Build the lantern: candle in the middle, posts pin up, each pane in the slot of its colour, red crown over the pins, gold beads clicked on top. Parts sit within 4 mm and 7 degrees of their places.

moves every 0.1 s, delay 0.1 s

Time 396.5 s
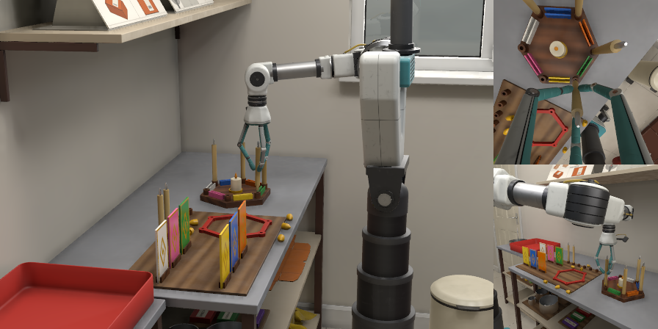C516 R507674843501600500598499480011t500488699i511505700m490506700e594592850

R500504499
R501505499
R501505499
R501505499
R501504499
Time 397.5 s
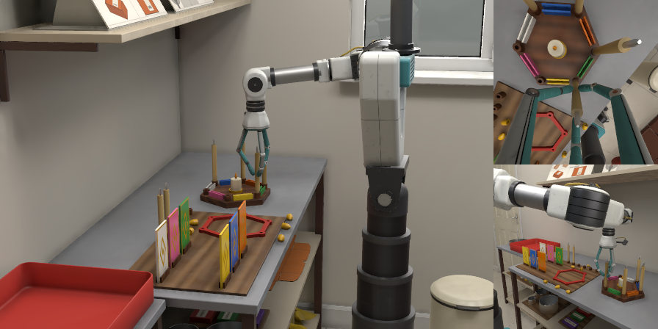C516 R506679843502600501598498480011t500488699i511505700m490506700e593594850

R501504499
hold
hold
hold
Rt500501500i499500500m501500500
R501498499t500501500i500500501m500500501
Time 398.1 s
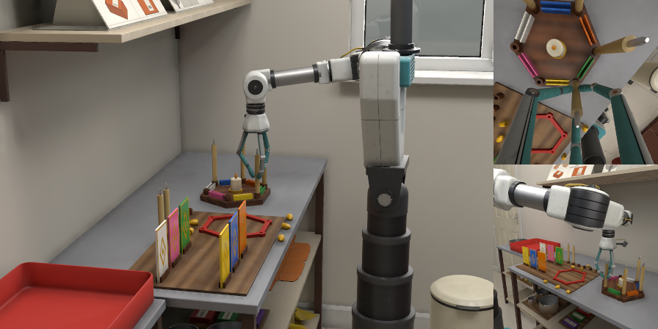C516 R506680843502600501598499480012t500488699i511506700m489506700e593594850

Rt500499500i501500500m499500500
R501497499t500498499i501500499m499500499
R500495498t500498500i502501499m498501499
R500491498t500497500m498501500
R500481498t500492500i507504500m493504500
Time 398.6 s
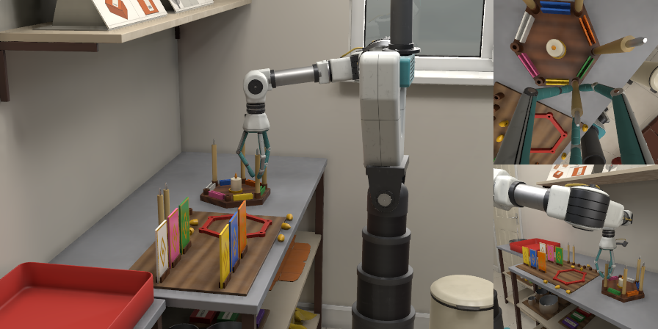C516 R506679843502600501598498480018t500485699i514507700m487508699e593594850

R500471499t500487500i510507500m489506500
R498464498t500484500i514509500m486508500
R494462497t500483500i515509500m485509500
R479467493t500483500i515509500m485509500
R461472489t500483500i515509500m485509500
